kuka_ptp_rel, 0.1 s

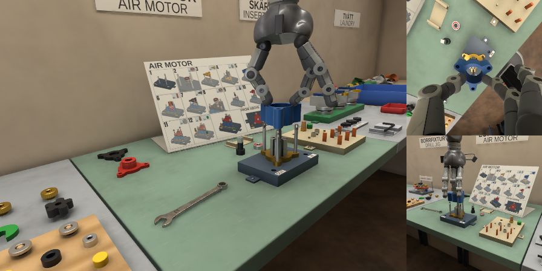R joints -7 33 -13 124 10 29 124, 494 -35 171, 0 0 -100, -87 -49 0, 33, tips 0 -29 175, 30 95 176, 0 27 178, -30 95 177. Torso joints 938. Base. Camera 180 424 250, 76 -58 -28, -62 -78 -7

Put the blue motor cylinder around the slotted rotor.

PTP_REL {A1 -0.01, A2 0.27, A3 0.07, A4 -0.02, A5 0.24, A6 -0.30, A7 0.00}
GRIP(18.5)
